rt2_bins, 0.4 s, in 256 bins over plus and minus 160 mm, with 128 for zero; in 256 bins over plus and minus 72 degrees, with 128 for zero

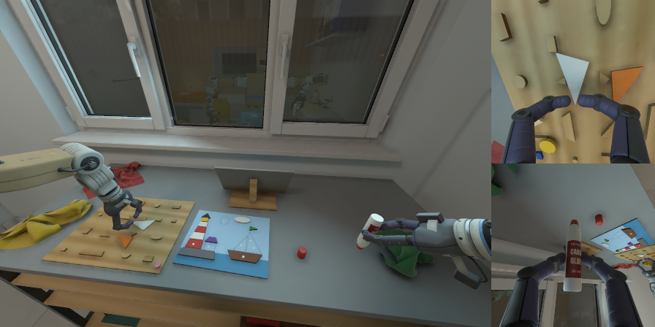R 443 -217 193, 51 48 -71, -68 73 0, 19, tips 0 -18 146, 0 18 146. L 422 541 25, 15 -4 -99, -99 -4 -14, 9, tips 0 14 128, 0 -11 129. Base. Head 14 31. Camera 116 23 544, 83 21 -52, 25 -97 0

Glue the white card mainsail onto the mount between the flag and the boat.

0 128 128 128 128 128 128 248 128 128 128 128 128 128 129 128 135 130 137 128 253 128 125 129 128 130 130 128 128 128 128 128
